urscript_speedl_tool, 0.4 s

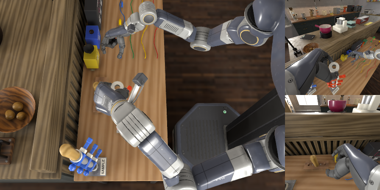R -122 1004 566, -19 82 -54, -94 0 33, 33, tips 15 13 124, 15 80 125, 6 44 74, -10 40 66, -21 39 60. L -71 750 303, 20 82 54, 94 0 -34, 21, tips 15 -22 124, 15 -72 125, 6 -45 64, -10 -43 56, -22 -41 51. Base. Camera 1920, 1 94 35, 100 -1 0

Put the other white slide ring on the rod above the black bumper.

speedl(in_tool([0.000, 0.000, 0.000, 0.00, 0.00, 0.00]), a=5) # right
rq_move(167) # right
set_thumb([0.000, 0.000, 0.000]) # right
set_index([0.000, 0.000, 0.000]) # right
set_middle([0.000, 0.000, 0.000]) # right
set_ring([0.000, 0.000, 0.000]) # right
set_little([0.000, 0.000, 0.000]) # right
speedl(in_tool([-0.011, -0.006, 0.003, 0.00, 0.00, 0.00]), a=5) # left
rq_move(240) # left
set_thumb([0.000, 0.000, 0.000]) # left
set_index([0.000, 0.000, 0.000]) # left
set_middle([0.000, 0.000, 0.000]) # left
set_ring([0.000, 0.000, 0.000]) # left
set_little([0.000, 0.000, 0.000]) # left
set_base([0.000, 0.000, 0.000])
